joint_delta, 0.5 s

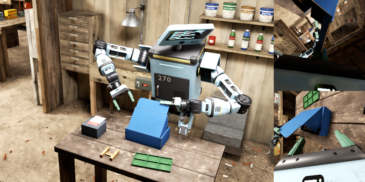R joints 138 63 -139 123 -65 20 22, 442 -190 168, 31 67 -67, 35 -74 -57, 102. L joints 70 53 -66 115 -36 30 58, 427 54 230, 7 -99 -8, 69 -1 72, 3. Torso joints 481. Base. Camera 1999 573 1032, -84 -37 -40, -42 91 4

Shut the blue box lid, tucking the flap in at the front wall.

R218409801320736493227500 L455498534510476500397498 T498 B500500500
